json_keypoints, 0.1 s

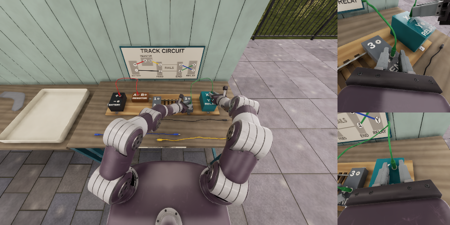R 678 -340 119, 89 15 -43, 17 -99 0, 29. L 612 -156 74, 59 -69 -42, -76 -65 -1, 29. Base. Camera 18 -2 780, 59 1 -81, 1 -100 0
{"right": {"points": [570.9, -357.7, 170.1, 673.7, -315.3, 118.7, 682.0, -363.7, 118.9]}, "left": {"points": [541.2, -73.0, 124.0, 593.4, -171.6, 73.4, 630.9, -139.7, 73.9]}, "base": [0.0, 0.0, 0.000]}

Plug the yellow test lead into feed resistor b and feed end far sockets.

{"right": {"points": [552.6, -363.4, 183.4, 652.3, -319.7, 127.3, 661.9, -367.9, 128.5]}, "left": {"points": [530.3, -59.7, 140.6, 579.4, -158.2, 86.8, 617.4, -127.0, 86.9]}}
